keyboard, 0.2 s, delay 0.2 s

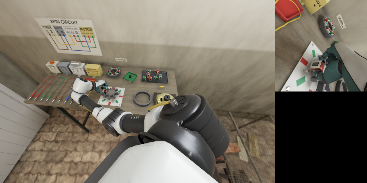R -253 629 489, 34 94 -2, 11 -2 99, 18, tips 15 24 124, 15 71 125, 6 43 72, -10 40 62, -21 39 57. Base. Head -49 52. Camera 685, 0 79 61, 100 0 0

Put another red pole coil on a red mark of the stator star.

> d30 r7 w19 e4 j2 z2 middle 0 0 1 ring 0 1 1 little 0 -1 1
